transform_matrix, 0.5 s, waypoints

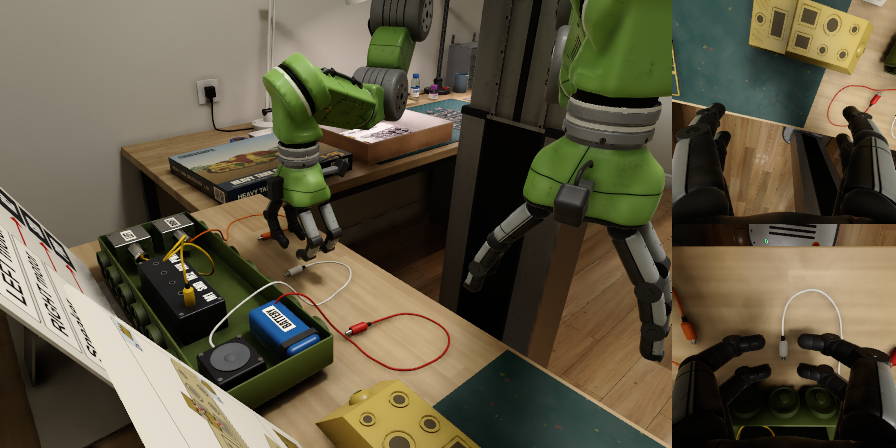R 413 -10 41, 0 0 -100, -12 99 0, 31, tips 18 -26 131, 18 22 131, -18 22 131, -18 -22 131. L 365 383 168, 0 0 -100, 31 -95 0, 126, tips 18 74 147, 18 -74 147, -18 -74 147, -18 74 147. Base. Camera 721 554 420, -49 -74 -46, -83 55 0
right matrix: -0.993 -0.116 0.000 0.413 -0.116 0.993 -0.004 -0.010 0.001 -0.004 -1.000 0.041; gripper: 0.031; thumb: 0.018 -0.026 0.131; index: 0.018 0.022 0.131; middle: -0.018 0.022 0.131; ring: -0.018 -0.022 0.131
left matrix: 0.951 0.309 -0.003 0.365 0.309 -0.951 0.002 0.383 -0.002 -0.003 -1.000 0.168; gripper: 0.126; thumb: 0.018 0.074 0.147; index: 0.018 -0.074 0.147; middle: -0.018 -0.074 0.147; ring: -0.018 0.074 0.147
base: 0.000 0.000 0.000

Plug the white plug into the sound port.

right matrix: -0.993 -0.116 0.001 0.406 -0.116 0.993 -0.004 -0.011 0.000 -0.004 -1.000 0.020; gripper: 0.023; thumb: 0.018 -0.021 0.131; index: 0.018 0.021 0.131; middle: -0.018 0.019 0.131; ring: -0.018 -0.019 0.131
left matrix: 0.951 0.309 -0.002 0.365 0.309 -0.951 0.003 0.383 -0.001 -0.003 -1.000 0.168
